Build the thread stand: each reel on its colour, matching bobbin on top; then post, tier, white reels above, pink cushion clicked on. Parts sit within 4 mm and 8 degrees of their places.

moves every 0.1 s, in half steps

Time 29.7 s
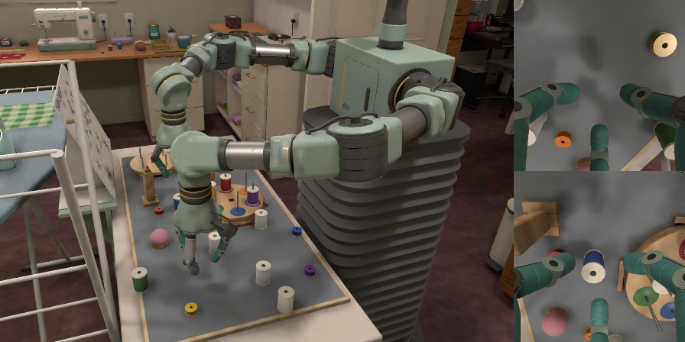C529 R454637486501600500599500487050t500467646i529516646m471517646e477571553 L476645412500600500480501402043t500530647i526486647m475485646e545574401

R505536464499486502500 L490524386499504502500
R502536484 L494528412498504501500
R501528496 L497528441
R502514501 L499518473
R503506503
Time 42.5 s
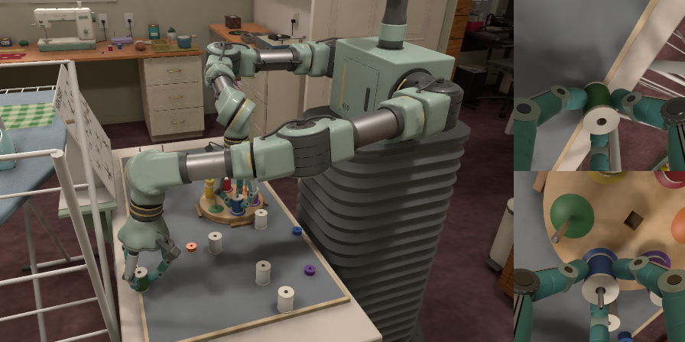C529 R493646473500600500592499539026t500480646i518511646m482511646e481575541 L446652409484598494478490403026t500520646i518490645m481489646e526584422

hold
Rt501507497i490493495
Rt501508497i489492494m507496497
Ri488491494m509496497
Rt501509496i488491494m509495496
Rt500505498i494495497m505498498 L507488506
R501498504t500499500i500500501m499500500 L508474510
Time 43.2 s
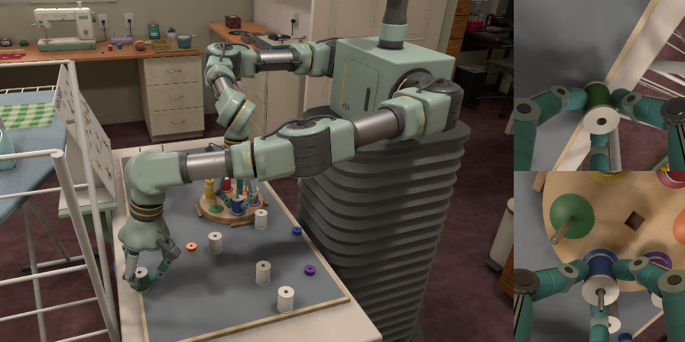C529 R493647473500600500592500539025t500481646i518511646m481511646e481575541 L447652409484598494478490403026t500520646i518490645m481489646e526584422

R501496504t500498500i501501500m498501500 L514458524500498500500
Rt500497500i502501500m497501500 L525448548500496500500
R503484503t500496500i503502500m497502500 L538448570500492500500
R503462503t500491500i508504500m493504500 L546454586500492500500
R500436508t500490500i509504500m493504500 L552460596500490500500
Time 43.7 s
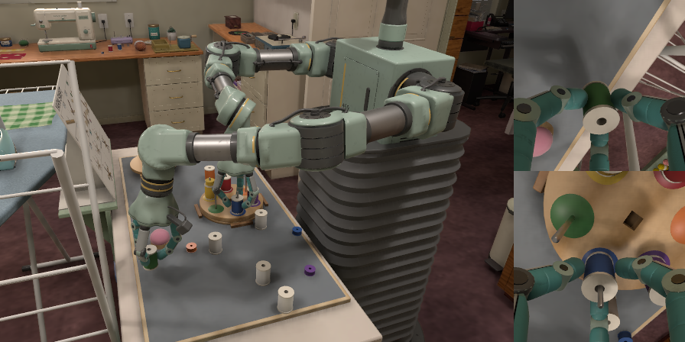C529 R493645473500600500592500539035t500475646i522514646m477513646e481574541 L451643419483598493482490402026t500520646i518490645m481489646e531576415

R493416521 L551464600500490500500
R482418547500498500500t500496500 L551466600500490500500
R468436576 L551466600501492498500
R454464604500496500500 L549468599501492498500
R449488619 L549468599502492499500
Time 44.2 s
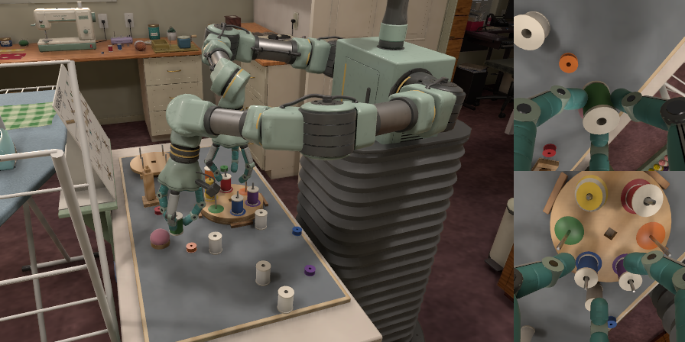C529 R488631483500600500592500540050t500467646i529517646m472516646e478564553 L462636439484598492488490401026t500520646i518490645m481489646e534569413

R447502625500496500500 L549468599502490501500
R447508625500496500500 L551468598500490500500
R447512625500496500500 L551466598500490500500
R448516623 L551468598501492498500
R453526610500496500500 L548470595501492498500
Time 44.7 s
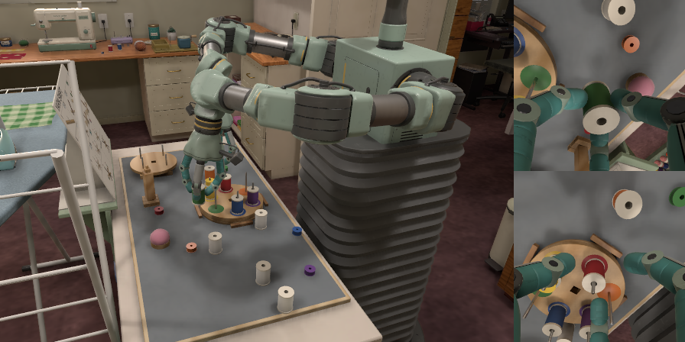C529 R477632507500600500591500542050t500467646i529517646m472516646e476564580 L471630458484598491495490401026t500520646i518490645m481489646e531564417

R463542587 L547474591501492498500i490505496m510508495
R477554558 L541486575
R488554532 L530498553
R497540512 L519506532
R499522502
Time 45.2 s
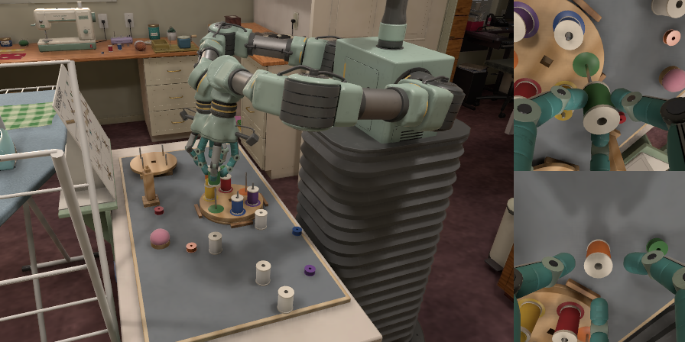C529 R470643522500600500590500544050t500467646i529517646m472516646e477570591 L479628475485598490499490401026t500520646i517489646m481490646e527563423

hold
hold
hold
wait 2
R504496499 L503498497
R505496497 L502500494
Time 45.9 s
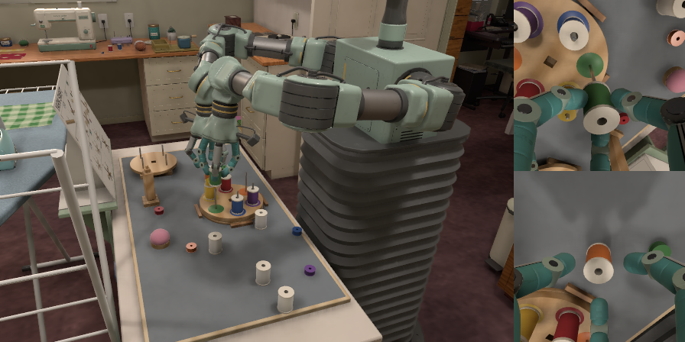C529 R470644522500600500590500544050t500467646i529517646m472516646e477571591 L479628476486599491499490400026t500520646i517489646m481490646e527563423

hold
hold
hold
R502524499t500501500i499499500 L502502501
R502548499t500509500i492495500m508496500 L504510501
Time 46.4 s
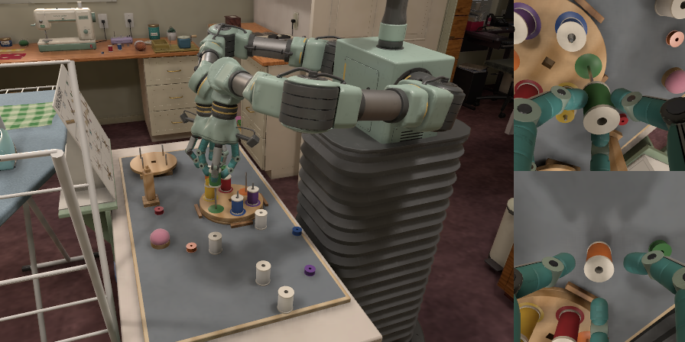C529 R470644522500600500590500544050t500467646i529517646m472516646e477571591 L479628475486599491499490400026t500520646i517489646m481490646e527563423

R502554499t500511500i490494500m509495500 L504520501
R502538499t500511500i490494500m509495500 L502530501
Rt500510500i491495500m509495500 L502544501i492506496m511506495
R502502501t500503499i496498498m503498499 L502556501
R502496501t500504498i493496496m506496497 L504564501
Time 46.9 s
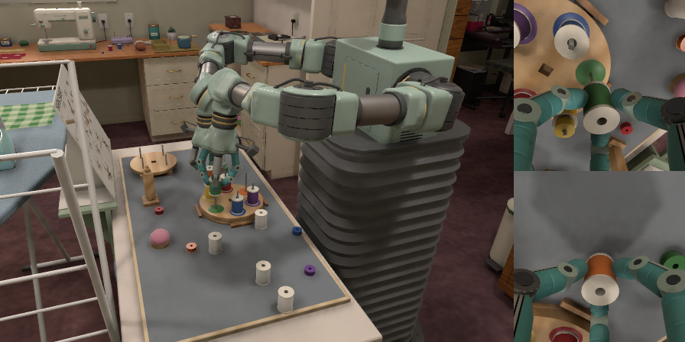C529 R470652522500600500590500544027t500479647i519511647m481511647e477576590 L479636476486599491499490400026t500520646i518490646m481490646e526568423

Rt500508495i489493493m510494494 L502564499
Rt500505498i493495497m506497497 L502552499
Rt500505498 L502536499
L504518501
hold
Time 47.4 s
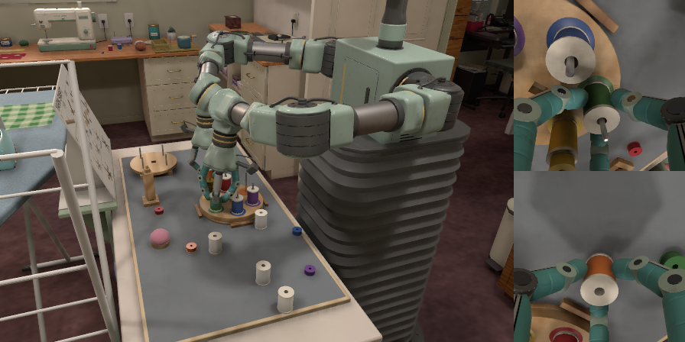C529 R470652522500600500590500544026t500479646i518511646m482510645e477576590 L479646475486599491499490400026t500520646i518490646m481489646e526576423

hold
hold
hold
R504484499 L502498499t500493497i493503497m508506496
R507470498 L502496499t500498499i498501499m503502499
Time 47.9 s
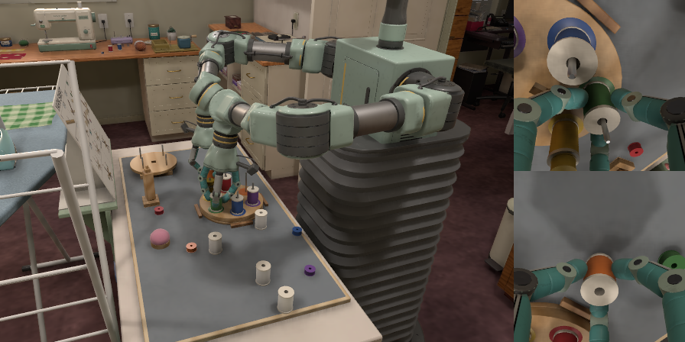C529 R470652522500600500590500544026t500479646i518511646m482510645e477576590 L479647476486599491499490400026t500520646i518490646m481490646e526576423

R513452489 Lt500501500i501500500m499500500
R523442481 L502492499t500502500i502499500m498499500
R537438468 L502472499t500503500i503499500m497498500
R547436461 L501448496t500504500i504498500m497498500
R556440452 L497428481502498499500t500506500i505497500m496497500
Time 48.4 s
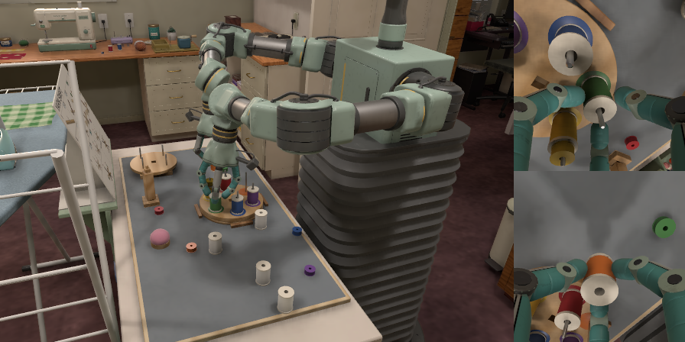C529 R475641517500600499590500544026t500479646i518511646m482510645e477569587 L479643475486598490499490400033t500524646i521489646m478488646e526573423

R561444448 L490426458503498497500
R564450444 L478456424506496491500i503498501
R564452444 L468496399509496490500m498499501
R564452444i494495497 L462534383510494486500
R564456444 L461552380510494486500i500499500
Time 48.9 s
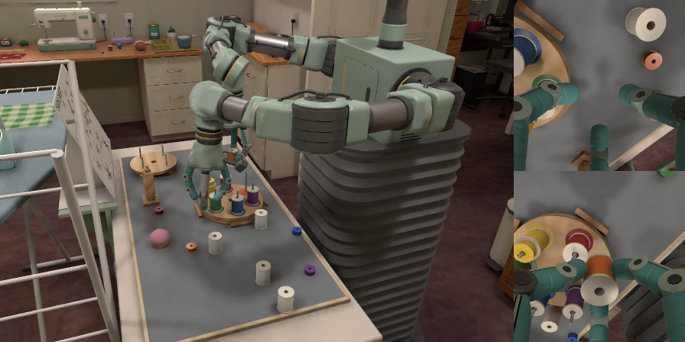C529 R489629505500600500590500544026t500479646i519510646m482510645e476563575 L473638458493600496501496400043t500529646i526486647m474485647e531570416

R561468450 L465558388507494487500t500501501
R554482458 L470558401507496489500
R539500471 L479554429504498493500
R523510483 L488548458
R510512494 L494530482501500498500
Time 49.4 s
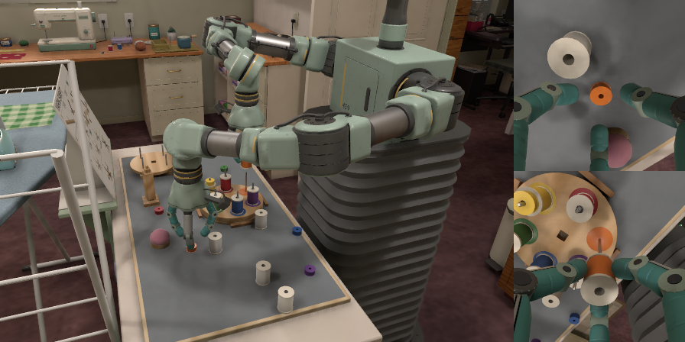C529 R497627497500600500590500544026t500479646i519510646m482510645e477561564 L468649441500600500503500400044t500530647i525485647m474485647e532578413

L499514496
hold
hold
hold
hold
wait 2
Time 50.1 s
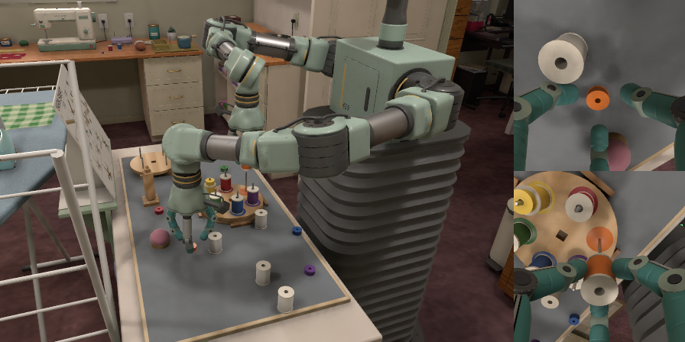C529 R498628497500600500590500544026t500479646i519510646m482510645e477562564 L468652440500600500503500400044t500530647i525485647m474485647e532580413

R499498504 L501496504
hold
hold
hold
hold
R501504502 L503516503t500491500i493504500m508504500
